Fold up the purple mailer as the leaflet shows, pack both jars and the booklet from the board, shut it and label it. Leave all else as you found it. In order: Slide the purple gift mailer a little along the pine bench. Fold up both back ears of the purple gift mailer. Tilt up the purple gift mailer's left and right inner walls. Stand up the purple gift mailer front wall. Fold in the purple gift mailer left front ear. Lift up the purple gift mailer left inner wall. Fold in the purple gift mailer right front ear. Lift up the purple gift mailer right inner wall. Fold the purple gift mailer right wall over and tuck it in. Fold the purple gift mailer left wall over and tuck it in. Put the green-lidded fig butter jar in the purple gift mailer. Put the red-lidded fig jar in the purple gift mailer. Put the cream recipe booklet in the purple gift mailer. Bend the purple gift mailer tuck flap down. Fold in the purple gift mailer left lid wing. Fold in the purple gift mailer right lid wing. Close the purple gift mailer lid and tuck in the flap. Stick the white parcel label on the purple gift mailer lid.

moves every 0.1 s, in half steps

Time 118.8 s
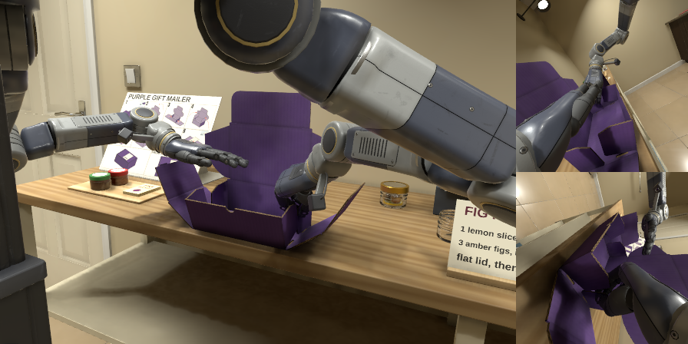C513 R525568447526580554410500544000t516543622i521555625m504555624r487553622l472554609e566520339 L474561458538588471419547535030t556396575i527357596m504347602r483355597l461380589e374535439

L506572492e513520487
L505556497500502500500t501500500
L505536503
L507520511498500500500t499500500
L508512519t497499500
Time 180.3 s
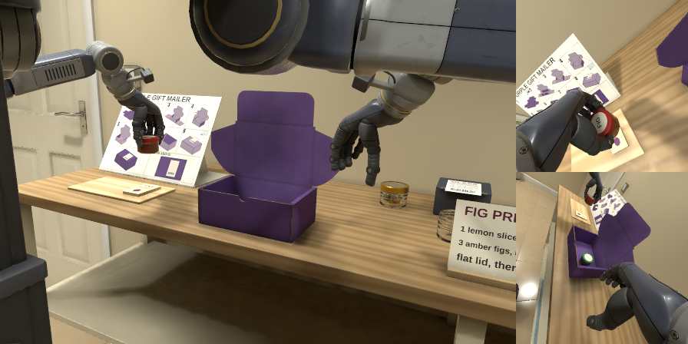C513 R545539423496600508453491588073t515503625i521591626m504591625r487591621l473592608e571492321 L431541507500600500455500411047t515482624i522421626m504420625r487427622l473424609e355510442

L574498429e527500527
L576498429e532496533
L574498431e542500537
L575498433e553502541
L578500437e562500545
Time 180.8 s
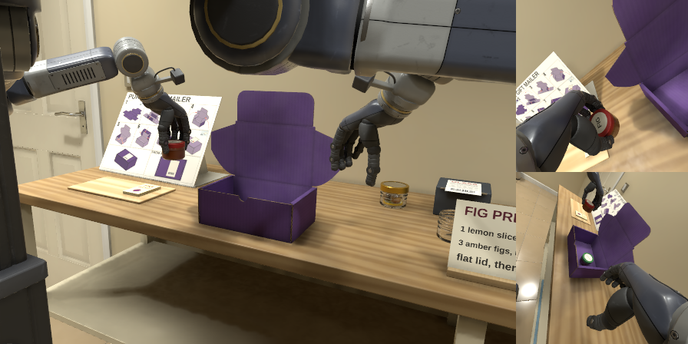C513 R545539423496600508453491588073t515503625i521591626m504591625r487591621l473592608e571492321 L452541488500600500455500411047t515482624i522421626m504420625r487427622l473424609e365510451

L580502440e573498547
L584506447e583498546
L588508455e592500542
L590510463e597500535
L591510468e601498528
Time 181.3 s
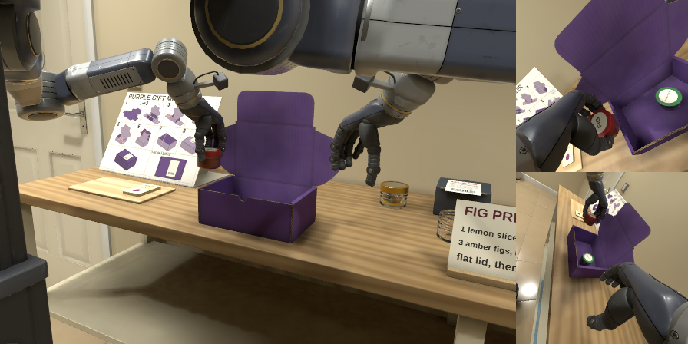C513 R545539423496600508453491588073t515503625i521591626m504591625r487591621l473592608e571492321 L474543476500600500455500411047t515482624i522421626m504420625r487427622l473424609e388510462

L594512470e602496521
L594512470
L572508475
L532502486
hold
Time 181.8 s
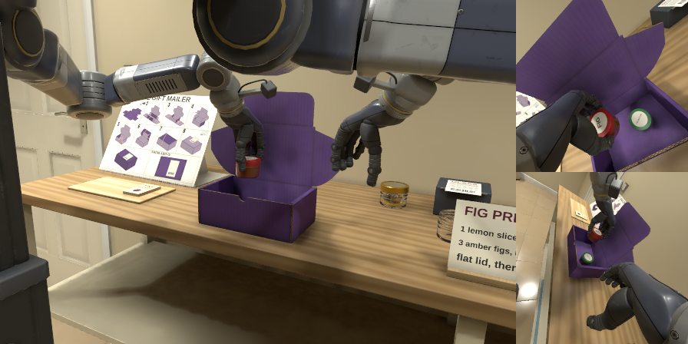C513 R546539423496600508453491588073t515503625i521591626m504591625r487591621l473592608e571492321 L497546468500600500455500411047t515482624i522421626m504420625r487427622l473424609e410510465

hold
hold
hold
hold
L498498500
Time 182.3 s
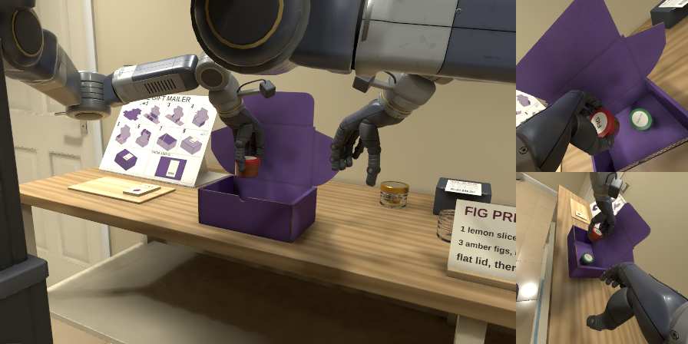C513 R546539423496600508453491588073t515503625i521591626m504591625r487591621l473592608e571492321 L496546469500600500455500411047t515482624i522421626m504420625r487427622l473424609e409510465

hold
hold
hold
L498530499t502487498m500504499
L498560499e491526490
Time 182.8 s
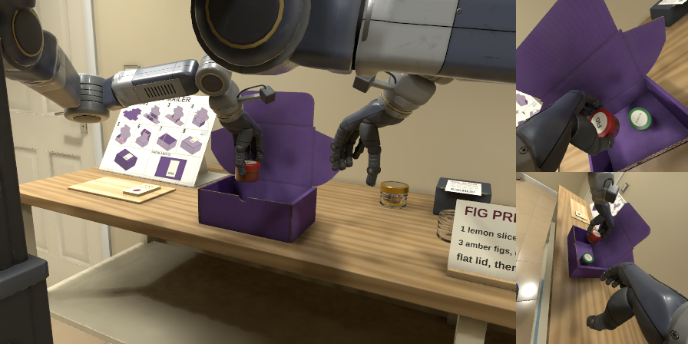C513 R546539423496600508453491588073t515503625i521591626m504591625r487591621l473592608e571492321 L496551469500600500455500411047t516482624i522421626m504420625r487427622l473424609e409512465

L496572499e491528488
L496570499e491530486
L498568499e494530485
L498562499e497526486
L498548499
